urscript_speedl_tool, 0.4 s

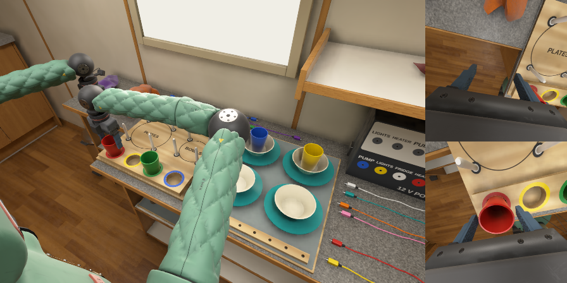R -427 671 712, 0 100 -1, 87 0 -49, 82. L -513 632 883, 1 100 0, 87 -1 -49, 82. Base. Camera 765, -2 69 72, 100 3 0

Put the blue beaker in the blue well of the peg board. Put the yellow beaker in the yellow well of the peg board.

speedl(in_tool([0.026, 0.078, -0.142, 0.00, 0.01, 0.00]), a=5) # right
rq_move(65) # right
speedl(in_tool([0.031, 0.111, -0.073, 0.00, 0.00, 0.00]), a=5) # left
rq_move(65) # left
set_base([0.000, 0.000, 0.000])
